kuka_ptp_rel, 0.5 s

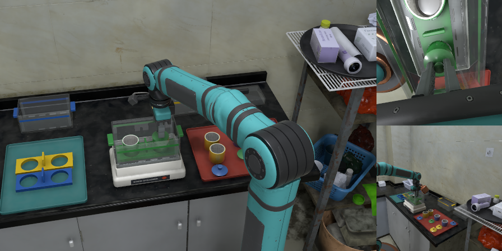R joints -40 -4 112 0 72 105, 472 349 886, 0 0 -100, 91 42 0, 16. Base. Camera -653 77 1893, 75 12 -65, 18 -98 2

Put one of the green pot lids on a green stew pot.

PTP_REL {A1 0.01, A2 -0.08, A3 -0.33, A4 0.00, A5 0.42, A6 -0.01}
GRIP(27.4)
